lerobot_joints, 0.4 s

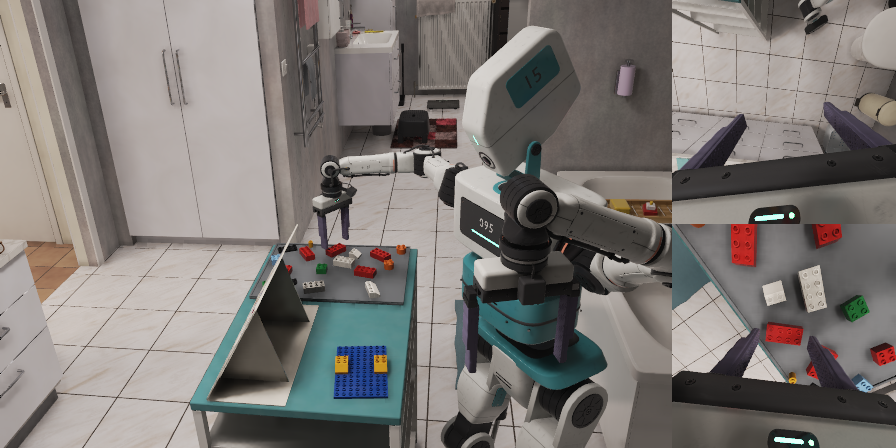R joints 110 113 -109 86 -98 90 -130, 218 -679 55, 0 0 -100, 97 26 0, 79. L joints 149 54 -123 75 -63 115 -93, 420 420 400, 0 0 -100, -94 34 0, 128. Torso joints 385. Base. Camera 972 1015 1016, -37 -82 -44, -90 43 -6
{"right_j1.pos": 110.1, "right_j2.pos": 112.8, "right_j3.pos": -108.5, "right_j4.pos": 86.4, "right_j5.pos": -97.6, "right_j6.pos": 89.8, "right_j7.pos": -130.1, "right_grip.pos": 62, "left_j1.pos": 149.1, "left_j2.pos": 54.1, "left_j3.pos": -122.7, "left_j4.pos": 75.1, "left_j5.pos": -63.4, "left_j6.pos": 115.4, "left_j7.pos": -92.6, "left_grip.pos": 100, "t1.pos": 385.2, "forward.pos": 0.0, "left.pos": 0.0, "turn_left.pos": 0.0}

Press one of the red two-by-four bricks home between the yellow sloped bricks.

{"right_j1.pos": 109.4, "right_j2.pos": 112.6, "right_j3.pos": -111.2, "right_j4.pos": 86.2, "right_j5.pos": -97.2, "right_j6.pos": 86.5, "right_j7.pos": -129.7, "right_grip.pos": 62, "left_j1.pos": 149.1, "left_j2.pos": 54.1, "left_j3.pos": -122.7, "left_j4.pos": 75.1, "left_j5.pos": -63.4, "left_j6.pos": 115.4, "left_j7.pos": -92.6, "left_grip.pos": 100, "t1.pos": 385.2, "forward.pos": 0.0, "left.pos": 0.0, "turn_left.pos": 0.0}
